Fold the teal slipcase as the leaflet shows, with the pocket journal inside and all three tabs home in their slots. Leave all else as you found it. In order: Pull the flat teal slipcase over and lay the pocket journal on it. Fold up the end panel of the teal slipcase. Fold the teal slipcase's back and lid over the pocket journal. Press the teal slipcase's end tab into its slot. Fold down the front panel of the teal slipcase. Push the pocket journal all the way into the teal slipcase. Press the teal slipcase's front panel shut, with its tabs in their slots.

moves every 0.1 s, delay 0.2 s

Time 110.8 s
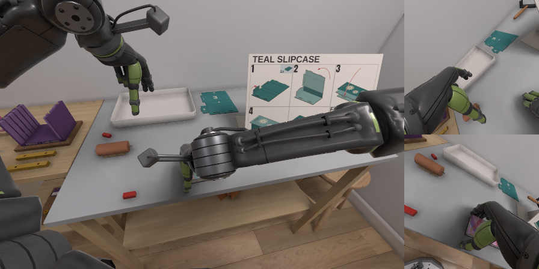C541 R490594314483598497484500599059t516516626i521589627m504591625r488596622l472597606e576525283 L463548339500600500501500400096t515512623i524395624m506394625r490460566l479461560e396532301 E521541

R522499509t499489499i500504499
R526500506
R524500504
R520500503
R512500501t500501500
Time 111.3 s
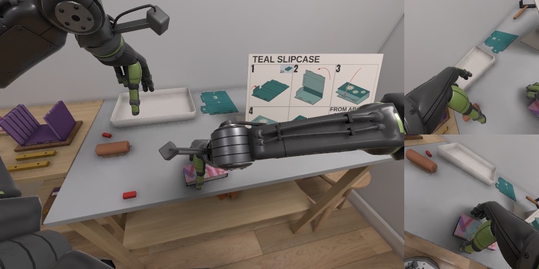C541 R500594318483598497482500598082t515498625i521595625m504595626r488596622l472596606e586526279 L463548339500600500501500400096t515512623i524395624m506394625r490460566l479461560e396532301 E521541

hold
hold
hold
R500499499t500504500i500495500m500495500r500495500l500496502
R500501499
